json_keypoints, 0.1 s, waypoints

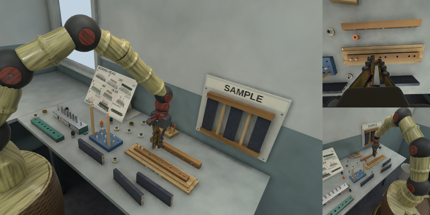R 567 -345 133, 0 1 -100, -20 -98 -1, 9. Base. Camera -219 -688 812, 80 35 -48, 44 -89 9
{"arm": {"points": [567.6, -345.9, 252.6, 570.3, -330.5, 132.7, 564.6, -358.6, 132.4]}, "base": [0.0, 0.0, 0.000]}

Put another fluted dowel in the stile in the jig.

{"arm": {"points": [558.3, -380.4, 232.3, 561.2, -367.1, 112.3, 555.9, -393.5, 112.3]}, "base": [0.3, 0.0, 0.000]}
